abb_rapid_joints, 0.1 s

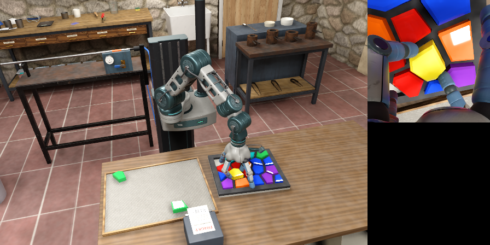R joints 21 -55 33 105 0 43 102, 539 162 848, 0 0 -100, 38 -92 0, 49, tips 0 -33 156, 98 0 156, 0 35 157, -97 0 156. Torso joints 584. Base. Camera 1409 -202 1729, -82 14 -55, 20 98 -5
MoveAbsJ [21.1,-55.5,33.0,104.5,0.0,42.6,101.8], vmax, fine, tool0;
g_MoveTo 49.0;
Set_thumb [0.0,-33.5,156.3];
Set_index [98.0,0.0,155.9];
Set_middle [0.0,34.5,156.6];
Set_ring [-96.9,0.0,155.9];
Set_torso [584.2];
Set_base [0.0,0.0,0.0];

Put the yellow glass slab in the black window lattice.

MoveAbsJ [21.0,-55.4,33.2,104.4,0.1,42.6,101.8], vmax, fine, tool0;
g_MoveTo 54.9;
Set_thumb [0.0,-36.5,156.3];
Set_index [97.6,0.0,156.1];
Set_middle [0.0,38.5,157.6];
Set_ring [-97.5,0.0,155.8];
Set_base [0.2,0.0,0.0];
